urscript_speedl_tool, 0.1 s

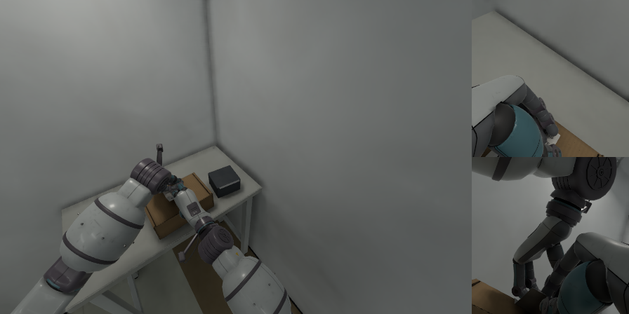R -223 580 449, -51 51 69, -27 -86 43, 0, tips 22 47 152, 29 65 154, 6 67 153. L -251 589 523, 44 71 55, 88 -46 -11, 13, tips 21 -41 154, 30 -76 155, 6 -72 153. Base. Camera 710, 0 65 76, 100 0 0

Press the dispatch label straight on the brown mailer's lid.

speedl(in_tool([-0.001, 0.005, -0.005, 0.00, 0.00, 0.00]), a=5) # right
rq_move(250) # right
set_thumb([-0.002, -0.034, 0.002]) # right
set_index([0.000, 0.023, -0.001]) # right
set_middle([0.000, 0.024, -0.001]) # right
speedl(in_tool([0.000, 0.000, 0.000, 0.00, 0.00, 0.00]), a=5) # left
rq_move(215) # left
set_thumb([0.000, 0.000, 0.000]) # left
set_index([0.000, 0.000, 0.000]) # left
set_middle([-0.001, -0.011, 0.007]) # left
set_base([0.000, 0.000, 0.00])
